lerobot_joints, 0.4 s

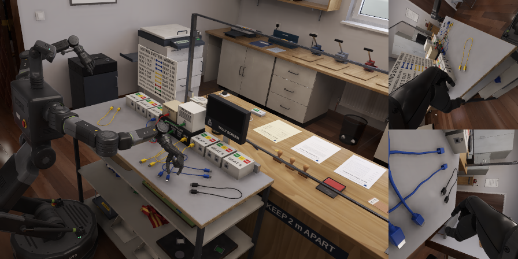R joints 89 80 -91 87 34 -94 41, 383 -687 937, -54 -48 -69, 66 -75 0, 18, tips 15 24 125, 16 70 126, 7 44 75, -10 40 66, -21 39 60. L joints 119 69 -98 77 129 -82 -87, 501 401 1074, 35 0 -94, 0 100 0, 20, tips 15 -22 124, 15 -71 126, 7 -43 74, -10 -40 66, -21 -39 59. Torso joints 249. Base. Camera -501 -1697 1941, 61 62 -49, 74 -66 9
{"right_j1.pos": 89.2, "right_j2.pos": 79.8, "right_j3.pos": -91.4, "right_j4.pos": 86.9, "right_j5.pos": 34.0, "right_j6.pos": -93.9, "right_j7.pos": 41.0, "right_grip.pos": 18, "right_thumb_x.pos": 15.2, "right_thumb_y.pos": 24.1, "right_thumb_z.pos": 124.7, "right_index_x.pos": 15.5, "right_index_y.pos": 69.6, "right_index_z.pos": 125.7, "right_middle_x.pos": 6.6, "right_middle_y.pos": 43.7, "right_middle_z.pos": 74.6, "right_ring_x.pos": -9.7, "right_ring_y.pos": 40.2, "right_ring_z.pos": 65.8, "right_little_x.pos": -21.1, "right_little_y.pos": 38.9, "right_little_z.pos": 59.7, "left_j1.pos": 118.5, "left_j2.pos": 69.2, "left_j3.pos": -98.1, "left_j4.pos": 76.6, "left_j5.pos": 129.4, "left_j6.pos": -82.2, "left_j7.pos": -86.7, "left_grip.pos": 21, "left_thumb_x.pos": 15.5, "left_thumb_y.pos": -22.5, "left_thumb_z.pos": 124.0, "left_index_x.pos": 15.4, "left_index_y.pos": -71.3, "left_index_z.pos": 125.5, "left_middle_x.pos": 6.6, "left_middle_y.pos": -43.3, "left_middle_z.pos": 73.6, "left_ring_x.pos": -9.6, "left_ring_y.pos": -39.9, "left_ring_z.pos": 65.9, "left_little_x.pos": -21.4, "left_little_y.pos": -39.0, "left_little_z.pos": 59.2, "t1.pos": 248.9, "forward.pos": 0.0, "left.pos": 0.0, "turn_left.pos": 0.0}

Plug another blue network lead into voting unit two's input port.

{"right_j1.pos": 89.2, "right_j2.pos": 79.8, "right_j3.pos": -91.4, "right_j4.pos": 86.7, "right_j5.pos": 34.1, "right_j6.pos": -93.7, "right_j7.pos": 40.9, "right_grip.pos": 18, "right_thumb_x.pos": 15.0, "right_thumb_y.pos": 24.2, "right_thumb_z.pos": 124.8, "right_index_x.pos": 15.4, "right_index_y.pos": 69.4, "right_index_z.pos": 125.7, "right_middle_x.pos": 6.6, "right_middle_y.pos": 43.8, "right_middle_z.pos": 74.7, "right_ring_x.pos": -9.8, "right_ring_y.pos": 40.2, "right_ring_z.pos": 64.9, "right_little_x.pos": -20.8, "right_little_y.pos": 38.8, "right_little_z.pos": 59.7, "left_j1.pos": 118.6, "left_j2.pos": 69.2, "left_j3.pos": -98.1, "left_j4.pos": 76.8, "left_j5.pos": 129.3, "left_j6.pos": -82.1, "left_j7.pos": -86.5, "left_grip.pos": 21, "left_thumb_x.pos": 15.4, "left_thumb_y.pos": -22.5, "left_thumb_z.pos": 124.0, "left_index_x.pos": 15.3, "left_index_y.pos": -71.1, "left_index_z.pos": 125.5, "left_middle_x.pos": 6.6, "left_middle_y.pos": -43.4, "left_middle_z.pos": 73.8, "left_ring_x.pos": -9.7, "left_ring_y.pos": -39.9, "left_ring_z.pos": 65.5, "left_little_x.pos": -21.2, "left_little_y.pos": -39.0, "left_little_z.pos": 58.7, "t1.pos": 248.9, "forward.pos": -0.3, "left.pos": 41.1, "turn_left.pos": 0.0}
